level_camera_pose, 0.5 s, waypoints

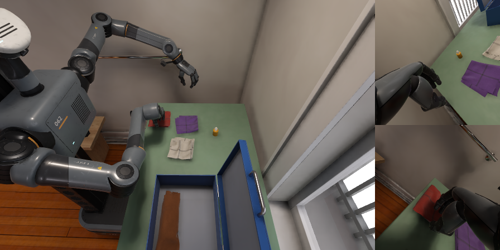R -189 784 703, 1 100 1, 0 -1 100, 29, tips 17 24 124, 26 70 125, 6 70 124, -15 71 121. L -10 643 864, 2 100 0, -93 1 37, 30, tips 17 -24 123, 26 -70 125, 6 -71 125, -15 -70 121. Base. Camera 825, -2 76 65, 100 2 0
R453696426501600501500499600029t500500500i500500500m500500500r500500500 L497661466502600500407501537030t500500500i500500500m500500500r500500500 B500500500

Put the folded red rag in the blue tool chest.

R453702425499600501500499600029 Li500499500
